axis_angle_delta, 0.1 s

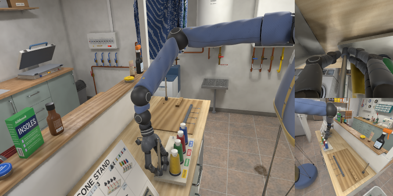R 633 82 913, -30 18 -94, -29 -95 -9, 20, tips 0 -19 176, 15 21 176, -15 26 178. Base. Camera 376 784 1600, 35 -85 -39, -94 -35 -7

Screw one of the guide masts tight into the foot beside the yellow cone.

position: -0.2 0.1 0.0; rotation: 0.46 0.84 -0.31 0.5; gripper: 3.3; thumb: 0.0 -0.9 0.0; index: 0.0 0.8 0.1; middle: 0.0 0.2 0.0
base: 0.0 0.0 0.0
